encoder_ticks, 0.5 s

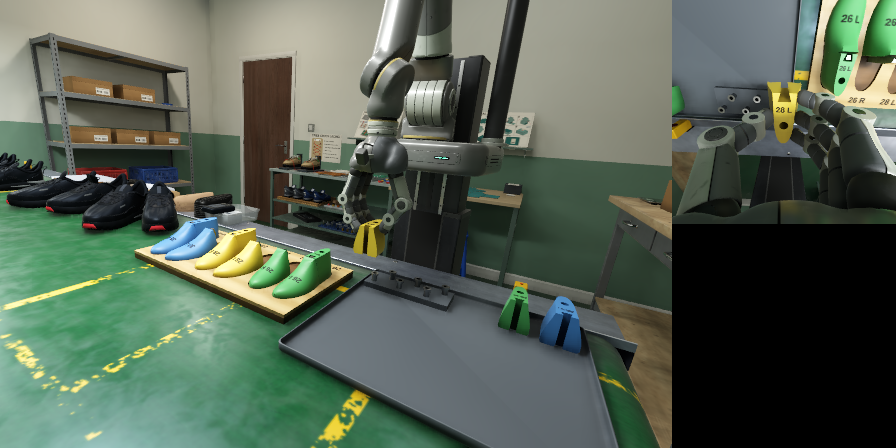R joints -6 20 2 140 -6 23 86, 397 46 157, 0 1 -100, 10 -100 -1, 25, tips 0 -25 175, 30 24 178, 0 23 178, -30 20 177. Torso joints 853. Base. Camera 966 358 317, -78 -57 -26, -60 80 7
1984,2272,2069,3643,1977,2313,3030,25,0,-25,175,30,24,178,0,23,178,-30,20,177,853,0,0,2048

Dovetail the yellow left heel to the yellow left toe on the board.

2205,2310,2072,3569,1950,2355,2817,10,0,3,163,30,9,172,0,8,173,-30,7,172,854,0,0,2048
